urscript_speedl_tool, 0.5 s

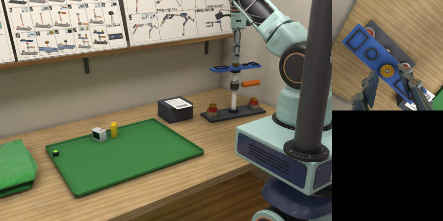R 288 303 1383, 0 100 0, -16 0 -99, 42. Base. Camera 568, -1 36 93, 100 2 0

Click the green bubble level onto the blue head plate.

speedl(in_tool([-0.125, 0.089, -0.052, 0.00, -0.06, -0.16]), a=5)
rq_move(177)
set_base([0.000, 0.000, 0.000])
